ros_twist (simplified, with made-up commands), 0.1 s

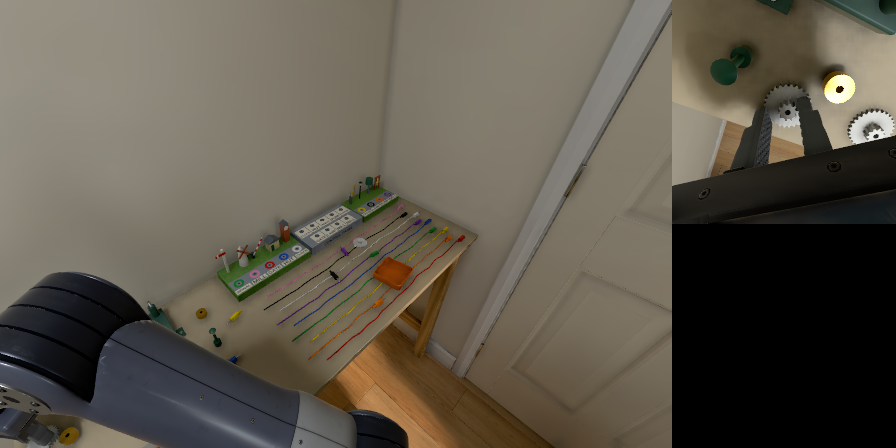R 497 375 804, 0 0 -100, -74 -67 0, 27. Base. Camera 6 98 1428, 59 -52 -62, -66 -75 0

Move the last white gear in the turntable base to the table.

twist: {linear: {x: -0.003, y: -0.045, z: 0.155}, angular: {x: -0.03, y: 0.02, z: 0.00}}
gripper: {position: 0.024}
cmd_vel: {linear: {x: 0.000, y: 0.000}, angular: {z: 0.00}}
